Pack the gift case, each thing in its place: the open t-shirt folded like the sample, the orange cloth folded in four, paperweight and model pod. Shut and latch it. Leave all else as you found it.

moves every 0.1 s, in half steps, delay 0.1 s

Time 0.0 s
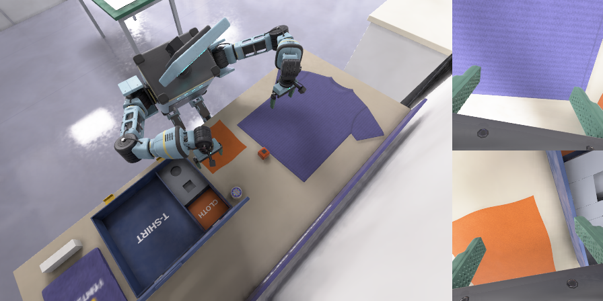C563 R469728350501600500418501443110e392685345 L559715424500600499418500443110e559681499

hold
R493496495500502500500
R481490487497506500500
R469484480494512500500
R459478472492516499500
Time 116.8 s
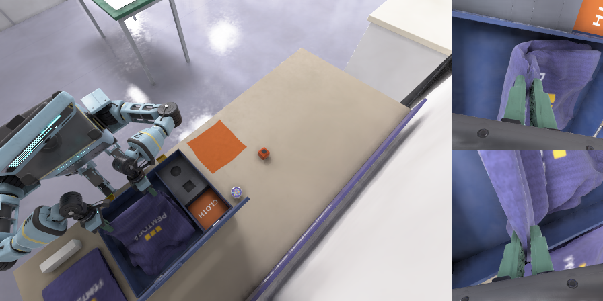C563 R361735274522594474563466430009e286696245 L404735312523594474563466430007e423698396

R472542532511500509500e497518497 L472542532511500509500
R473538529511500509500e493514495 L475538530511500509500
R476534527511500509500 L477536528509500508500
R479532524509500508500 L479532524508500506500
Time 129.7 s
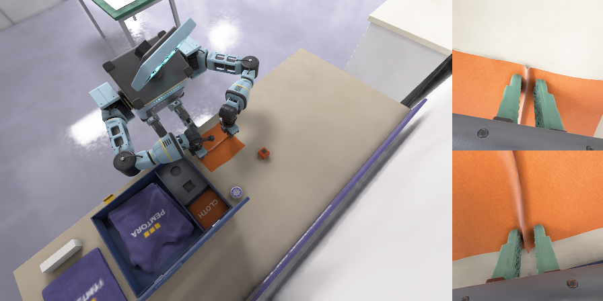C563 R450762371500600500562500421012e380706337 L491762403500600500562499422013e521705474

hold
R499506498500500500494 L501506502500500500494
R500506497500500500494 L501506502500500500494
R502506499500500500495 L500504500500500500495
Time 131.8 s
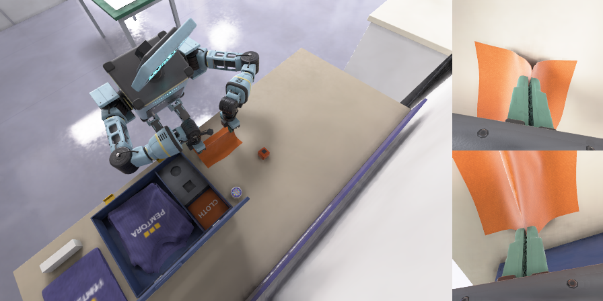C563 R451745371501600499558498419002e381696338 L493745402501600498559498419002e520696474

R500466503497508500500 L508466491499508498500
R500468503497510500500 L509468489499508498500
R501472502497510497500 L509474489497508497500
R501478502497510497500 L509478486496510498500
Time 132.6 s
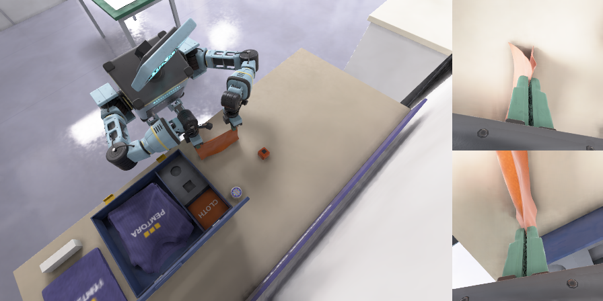C563 R451734372503600494544493411002e382690339 L498733395503600494545493411002e519692471

R510486496492526497500 L526486451492528497500
R512488495492530497500 L529488442492530497500
R514490495490534498500e519476515 L531490435490532498500e487496464
R517490495490536498500 L530492434490534498500e484494464
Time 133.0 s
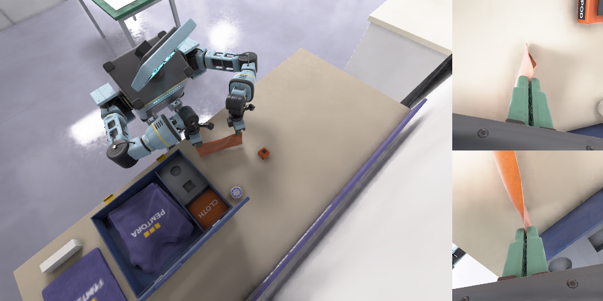C563 R454730371503599486521486403002e385686342 L505730382503599487521487403002e516692464

R519494497492532499500 L525494438490534498500
R517496495493528498500 L522496443490530498500
R514498495493524498500 L517498453493524498500
R511498498494518500500 L511500467494516500500
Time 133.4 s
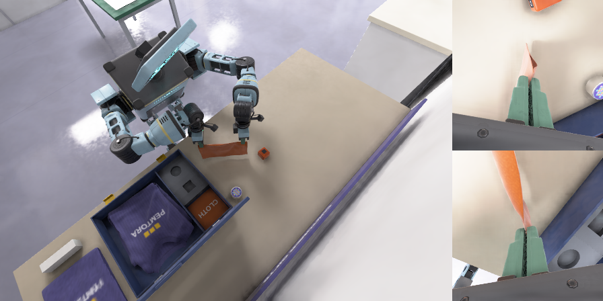C563 R458729370500598480499480402002e390684345 L510729370500598481499481402002e512692456

L505500482497508500500
R503500500500502500500
hold
hold
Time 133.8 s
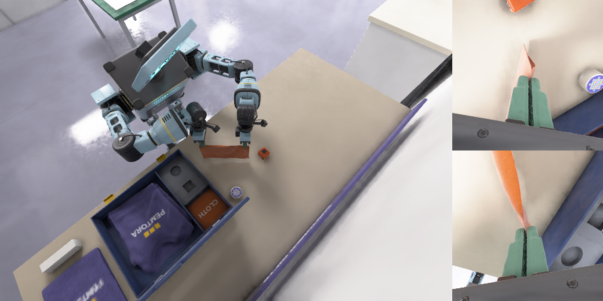C563 R459729370499598479495479402002e391683346 L511729367499598479496479402002e511692454

hold
hold
hold
hold
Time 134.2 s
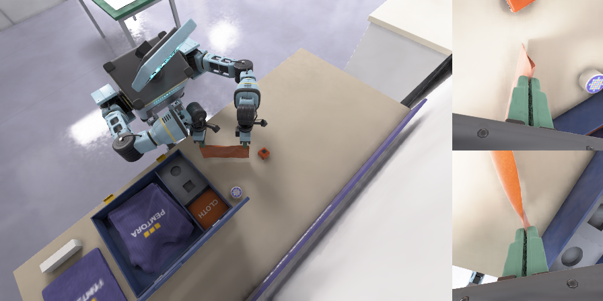C563 R459729370499598479496479402002e391683346 L511729367499598479496479402002e511692454

hold
L500500500500502500500
hold
hold
R500506503 L501506504498500501500
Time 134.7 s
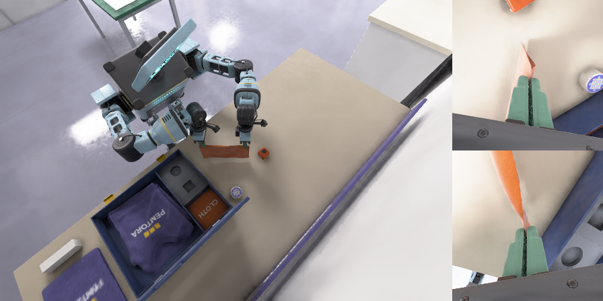C563 R459729370499598479496479402002e391683346 L511729367499598479495479402002e511692454

R499512508497500500500 L501512507497500500500
R502518514494500500500 L501518513494500500500
R500522518494500500500 L500522518
R500528521493500501500 L501528523496500501500
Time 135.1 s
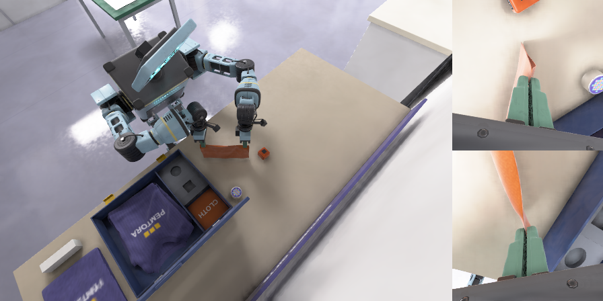C563 R459733373499597476496476403002e393685347 L511733370499597477495477403002e514695459

R501528523 L501530523493500501500
R503530527494500500500 L501530526493500501500
R503530527493502501500 L500528530493500501500
R501530531493500501500 L501530531493500501500e517512544
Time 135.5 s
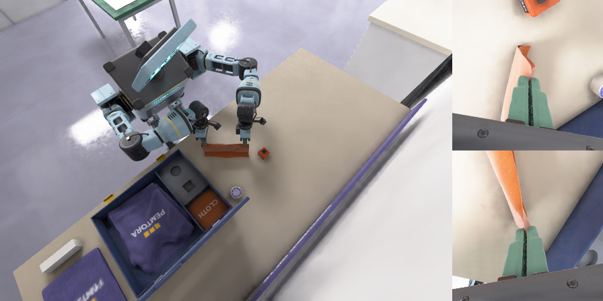C563 R459740378499596472495472404002e397687349 L511739376499596472495472404002e518700467

R502530533494500500500 L501530531494500502500
R502532533494500500500 L499530533494500502500
R502530533493500501500 L501532534494502500500
R502528536493500501500 L503528534494502500500
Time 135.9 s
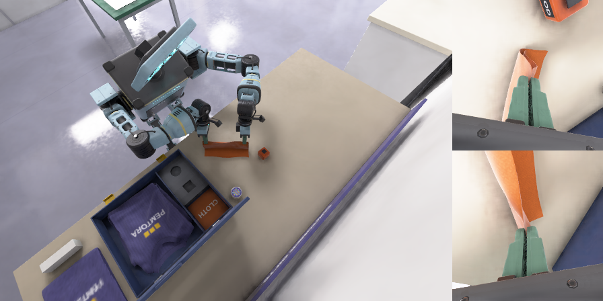C563 R459746385498594467495467406002e402689353 L512746383498594467495467406002e521703477

R501528534494500500500e525504523 L502528536493500501500
R502528533494500500500 L501528534493500501500
R503526534494500500500 L501526534493500501500
R502526536493500501500 L502524533493500501500
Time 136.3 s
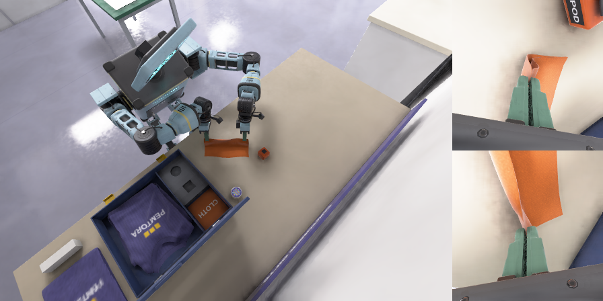C563 R460752393498593463495463407002e408691358 L512752390498593462495462408002e523707488

R501526534493500501500 L502526533494500500500
R502522533494500500500 L501524534496500501500
R501518531494500500500 L501518531496500501500
R501514528 L502512530494500500500
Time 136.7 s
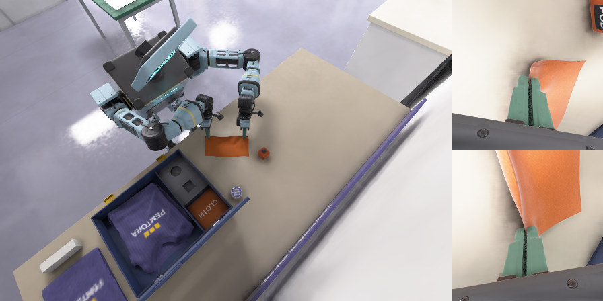C563 R460757400498591458495458409002e413694364 L512757397498591459496459409002e523710497

R503508524497500500500 L501508526
R503504519497500500500 L500506518498500501500
R501504513497500500512 L501504513498500501512
R499502508
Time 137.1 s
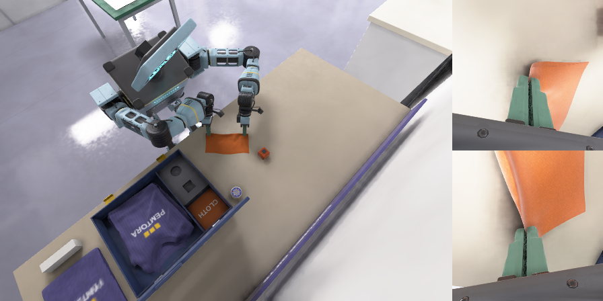C563 R460759404498590456495456410006e416695368 L513759402498590457496456410008e523711503

R500498506500500500513 L501498504499500498512
R500496506 L500498506
R501496507500500500505 L499498508500500500505
R502496514503500500500 L502496514503500500500
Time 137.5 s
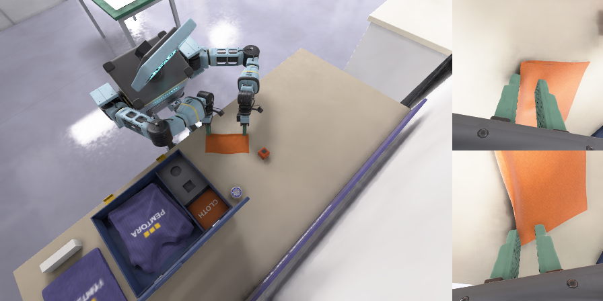C563 R460758406498590456495456410024e416694369 L513758404498590456496456410025e523711504

R502496520506500500505 L503494521506500500505
R501490523507500499500 L501488523508500501500
R501482523511500498503 L501482523513500499503
R502470520518500500500 L502470520517500498500e502474487
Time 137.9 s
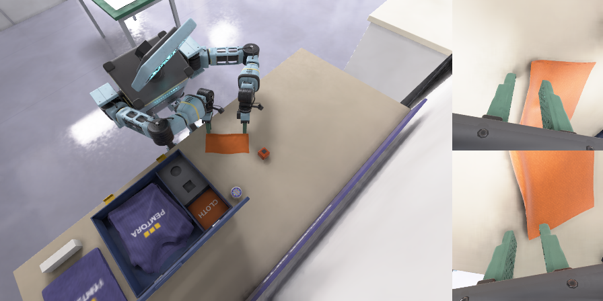C563 R461756411499592462495462408032e417694370 L513756408498592462496462408033e523709506

R499464511521498500500 L501464513520502498500
R500472497514492498500 L497472508516508497500
R500484482510486496500 L494482505508514493500
R500484470510476496500 L492484507505522490500
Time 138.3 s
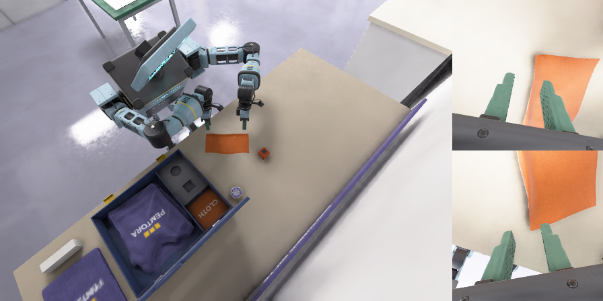C563 R461750411501596473500473404032e413693364 L512750410499596472489472405033e524704502

R501480462512470495504e458492449 L488480508505528488503
R503478460512466492500e455492452 L487478506505532488500e501486492
R504480462512466492504 L485480508505532488500e499480493
R508482464513466494500 L486480505505532488500
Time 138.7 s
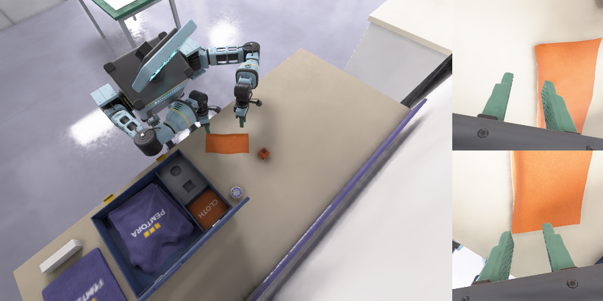C563 R461745402512598483523481405037e403692354 L510745412502597475466477409036e524701501

R508488466513466494500 L486488505507532486503
R509488468513468494500 L486488502505532488500
R512490468513466494500 L484490500505532488500
R515494471512466495503 L486492499505532488500
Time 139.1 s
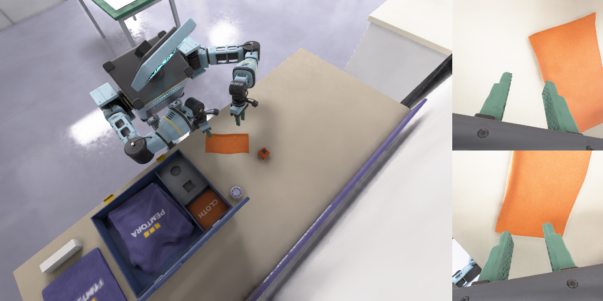C563 R463742395519598498546489412037e395696346 L506742413506597478442486419039e524700498

R517496474510466494500 L486496496505532488500
R520498477510466496500 L485498495501532489500
R520500477509466498500 L482500492496532493500
R521502479507464499500 L481502493496532495500
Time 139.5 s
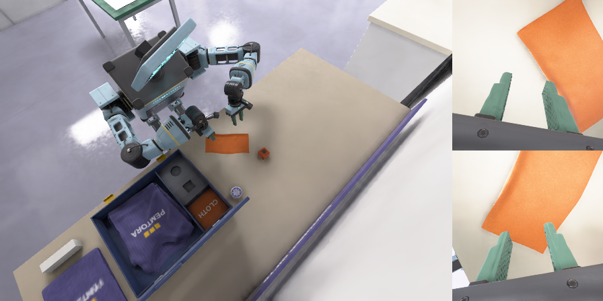C563 R468742389521597512570494429040e391700343 L502742411509597476422492438039e524700496

R521502479508464501500 L479502492496534495500e500496500
R523504480508464501500 L478502487495534494500
R524504482507464499500 L477502486495534494500
R525504483507464499500 L474504486495534494500
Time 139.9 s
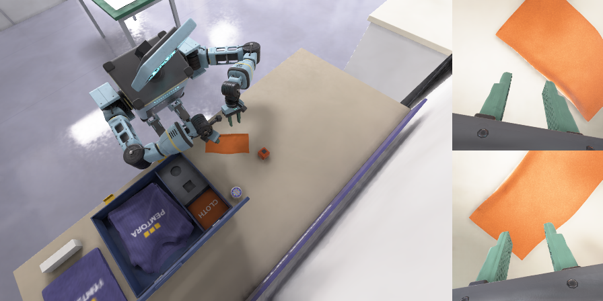C563 R473742385516596523587497450040e393703344 L497742408506596471408494461039e524700495

R525508483506464500500 L474506486496534495500
R528510483506464500500 L471508483495534497500
R531510486507464499500 L470510481493534495500
R532512488507464499500 L470512481495534494500
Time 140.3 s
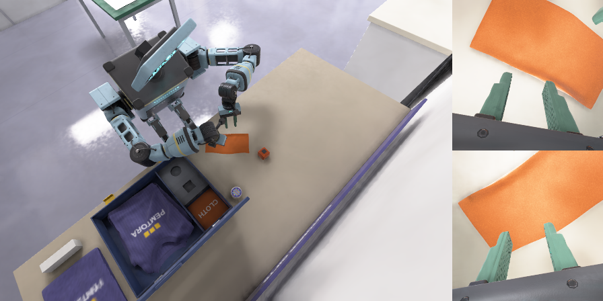C563 R479744382509595530596499472040e399706349 L492744405502594467402497483039e524701493

R530514489507464499500 L471514483496532495500
R527512492506472500500 L476512484496526495500
R520508496503480500500 L482508489497520497500
R511504498 L490504495
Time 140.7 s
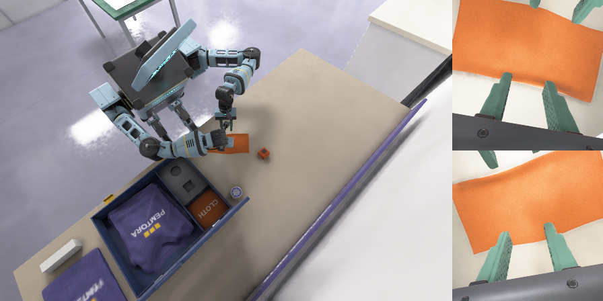C563 R485747380502593536600500495040e407707357 L486747402498594465400500505039e523703489

R504502499500496500500 L497502497
R500500500
L500500500500500500500
R500500500 L500502500500500500503
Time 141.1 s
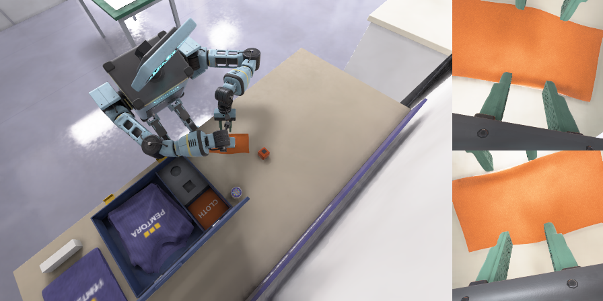C563 R485747380501593536600500496040e408707358 L486747401498594465400500505039e523703489

R500508500 L500508500e500498500
R500518500500500500503e496504495 L502518499e497502503
R502526499e497506497 L502524499e497508503
R502530499 L500530497
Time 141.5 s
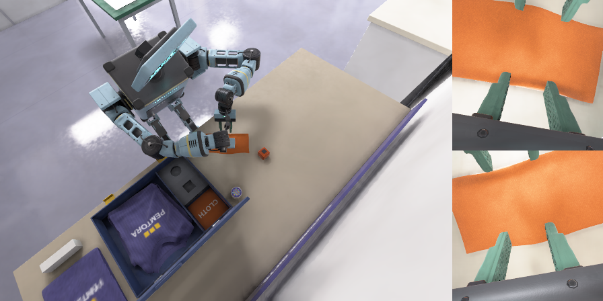C563 R485751380501593536600500496043e408707357 L486751401498594465400500505042e523704489

R500534500 L500532497
R500532500 L500530497500500500503
R500532500 L499532498
R502530499499500498503 L499530498
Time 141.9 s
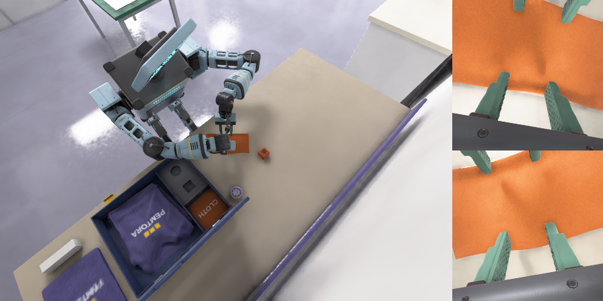C563 R485757380501593536600500495043e408711357 L486757401498594465400500504045e523708488

R502526499 L500526497
R500522500 L502520499
L500512500
hold
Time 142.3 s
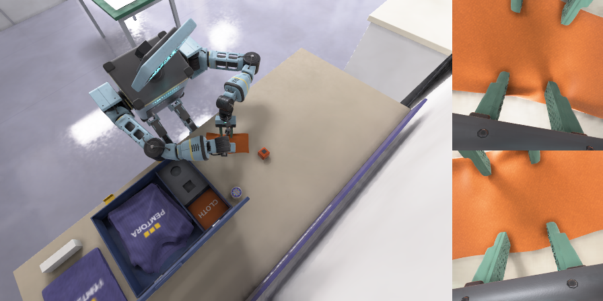C563 R485761380502593536600499495046e407713357 L486761400499593464400500504045e523710488

R500508500501500502497
R500508500501500502490
hold
R497508500498502501509
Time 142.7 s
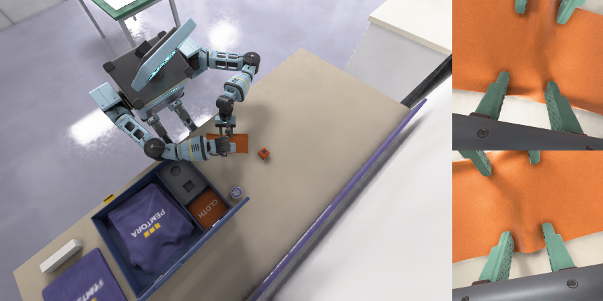C563 R486761380502593536600499496036e407714358 L486761400499593464400500504045e523710488

hold
hold
hold
R500506500501500502495 L501504502500500500496
R500504500501500502490 L501504502500500500490
